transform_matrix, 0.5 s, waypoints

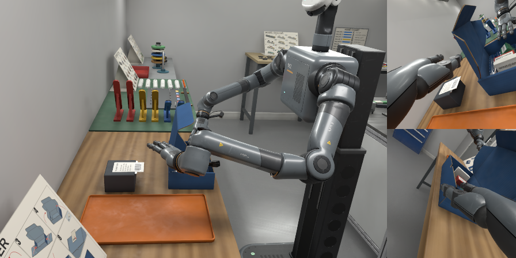R 445 -227 25, 9 21 -97, 30 93 22, 47, tips 71 87 86, 34 146 92, 6 156 97, -22 148 92. L 616 226 142, 21 -42 -88, -37 80 -47, 46, tips 71 -87 86, 34 -145 94, 6 -156 98, -22 -147 93. Base. Camera 665 1212 693, -12 -92 -37, -99 10 5
right matrix: -0.949 0.302 0.089 0.445 0.315 0.926 0.207 -0.227 -0.020 0.225 -0.974 0.025; gripper: 0.047; thumb: 0.071 0.087 0.086; index: 0.034 0.146 0.092; middle: 0.006 0.156 0.097; ring: -0.022 0.148 0.092
left matrix: -0.904 -0.373 0.209 0.616 -0.428 0.802 -0.418 0.226 -0.012 -0.467 -0.884 0.142; gripper: 0.046; thumb: 0.071 -0.087 0.086; index: 0.034 -0.145 0.094; middle: 0.006 -0.156 0.098; ring: -0.022 -0.147 0.093
base: 0.000 0.000 0.000

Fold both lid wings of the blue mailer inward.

right matrix: -0.949 0.303 0.088 0.443 0.314 0.927 0.206 -0.226 -0.019 0.223 -0.975 0.019; ring: -0.023 0.147 0.095
left matrix: -0.918 -0.345 0.195 0.610 -0.396 0.814 -0.425 0.196 -0.012 -0.468 -0.884 0.144; thumb: 0.070 -0.087 0.086; index: 0.033 -0.146 0.092; middle: 0.006 -0.156 0.097
